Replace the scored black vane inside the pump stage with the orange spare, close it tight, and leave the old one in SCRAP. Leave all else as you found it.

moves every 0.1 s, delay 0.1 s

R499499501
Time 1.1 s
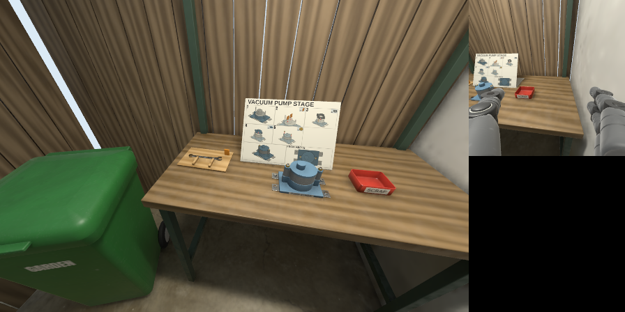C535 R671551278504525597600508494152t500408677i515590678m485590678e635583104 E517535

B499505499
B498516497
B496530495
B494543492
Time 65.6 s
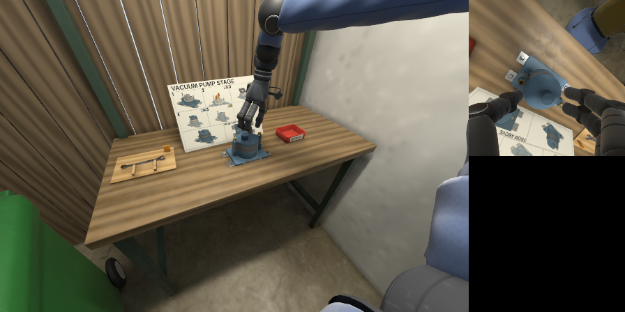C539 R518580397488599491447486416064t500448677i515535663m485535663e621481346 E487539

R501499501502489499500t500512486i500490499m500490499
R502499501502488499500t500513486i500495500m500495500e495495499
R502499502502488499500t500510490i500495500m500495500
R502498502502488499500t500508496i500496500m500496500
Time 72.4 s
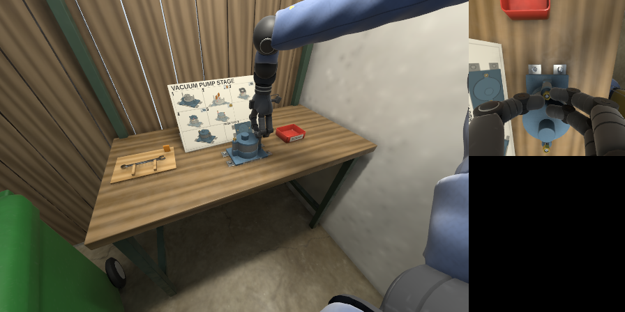C539 R526593405500600501540501408004t500485658i515513660m485509658e615476346 E487539

R499497498500483500500m500499500e502504503
R500497498500485500500t500505497i500494497m500498499e506511505
R500497498500489500500
R500496498500494500500t500506497i500493496m500498499
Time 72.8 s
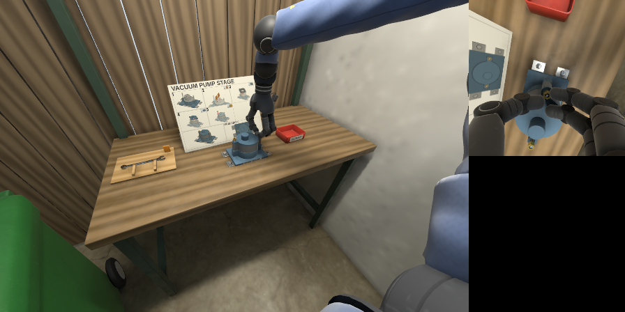C539 R526592404500600500561500421003t500485658i515513661m485507658e616478346 E487539

R499494498
R499492498
R500489499i500492496m500499500
R500488499t500504498i500495498m500499500
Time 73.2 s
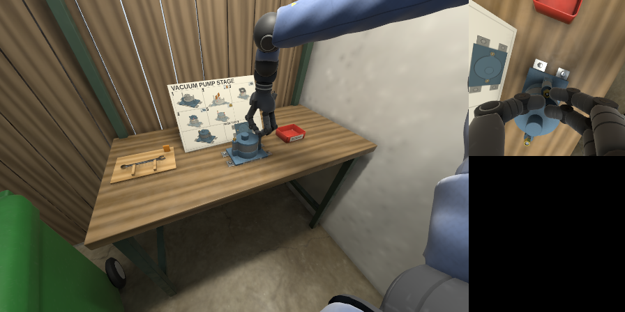C539 R526590404500600500564500423000t500490656i515509658m485506657e617476345 E487539

R499490499i500498500m500498500
R499494499t500502499i500498500
R499497499i500498500m500498500
Rt500502499m500498500
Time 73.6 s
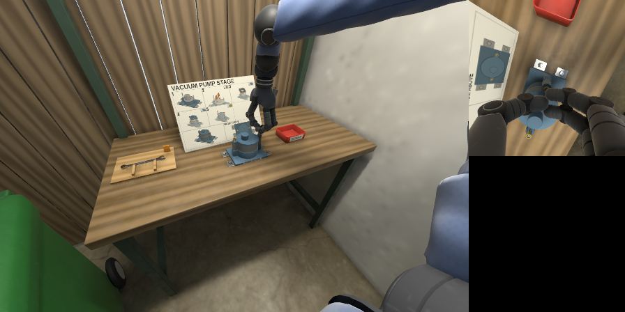C539 R526587404500600500564500423000t500491656i515506658m485505658e617475345 E487539

Rt500502500i500499500
Rt500497501i500504501m500504501
Rt500490502i500511502m500511502
Rt500487502i500511501m500511501
Ri500512501m500512501
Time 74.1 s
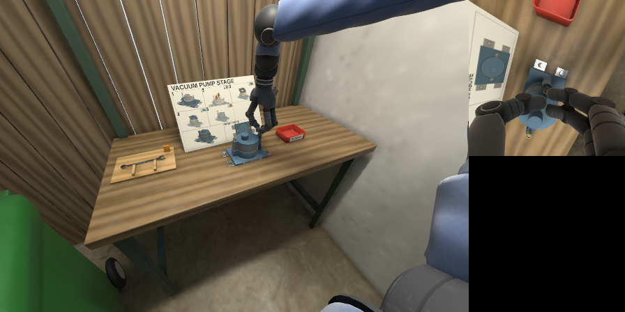C539 R526587404500600500564500423008t500483658i515514659m485513660e616475345 E487539

Ri500507501
Rt500498500
hold
Rm500501500
hold
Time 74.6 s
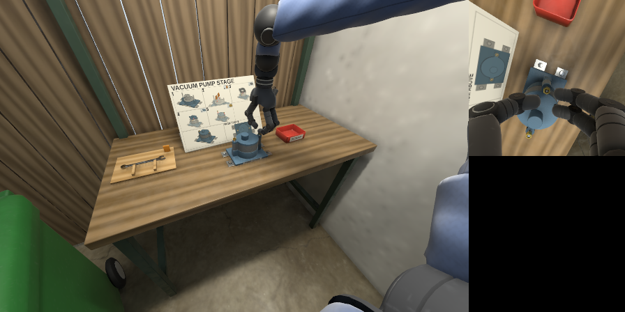C539 R526587404500600500564500423020t500478658i515520660m485521660e616475345 E487539

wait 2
R499500499500504500500
R499501499500508500500
R499502500500512500500
R499503500500515500500
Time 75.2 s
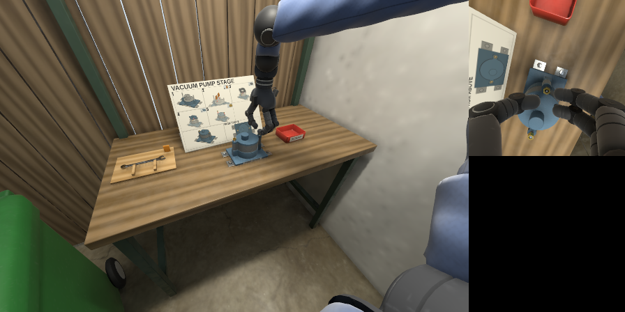C539 R526588404500600500557500418020t500478658i515520660m485521660e617477345 E487539

R499504499500517499500
R498504499500517499500
R498503500500514500500e500505504
R499502500500511500500
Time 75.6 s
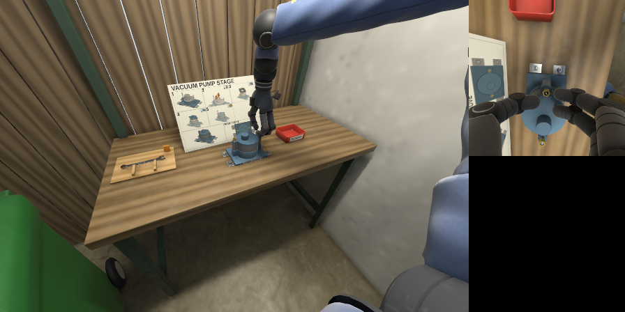C539 R526590404500600500537500407020t500478658i515520660m485521660e617479347 E487539

R499502499500507500500
R499503499500504500500
R499505499
R499505498
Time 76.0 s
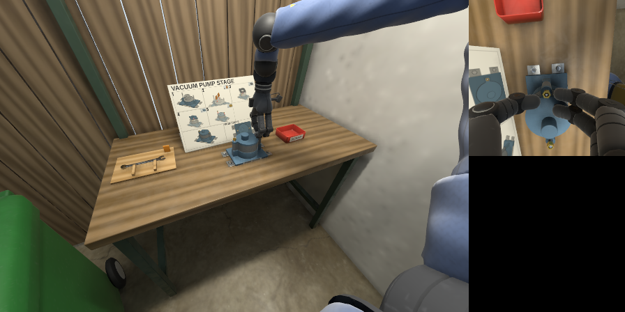C539 R526592405500600500525500403020t500478658i515520660m485521660e617480348 E487539

R499503498
hold
hold
hold
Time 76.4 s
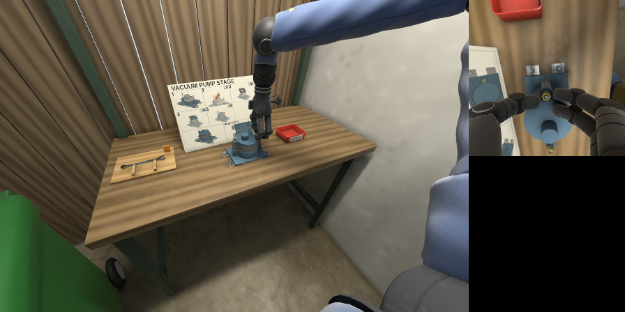C539 R526594404500600500525500403020t500478658i515520660m485521660e617481349 E487539

hold
hold
R499498500
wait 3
Rt500505500i500495500m500495500
hold
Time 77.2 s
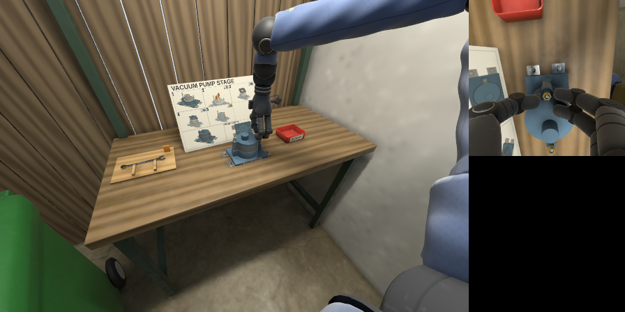C539 R526593405500600500525500403020t500478658i515520660m485521660e617481349 E487539

Rt500505500i500495500m500495500
Rt500503500i500495500m500495500
Rt500503500i500495500m500495500
Rt500503500i500495500m500495500
